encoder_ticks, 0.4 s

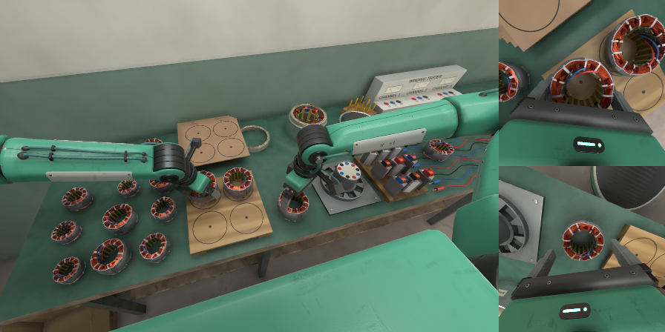R joints 97 59 -115 133 -101 74 -135, 405 -249 92, 0 0 -100, -49 87 0, 110. L joints 94 28 -113 115 67 -56 50, 517 25 73, 24 -24 -94, -71 -70 0, 100. Torso joints 629. Base. Head -16 50. Camera 131 -22 615, 62 -17 -77, -27 -96 0
3157,2724,736,3567,904,2885,516,110,3112,2365,764,3361,2812,1411,2620,100,629,0,0,2048,1871,2615

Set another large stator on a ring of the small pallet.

3110,2710,720,3547,851,2855,527,110,3094,2361,759,3351,2792,1418,2624,90,630,0,0,2048,1871,2615
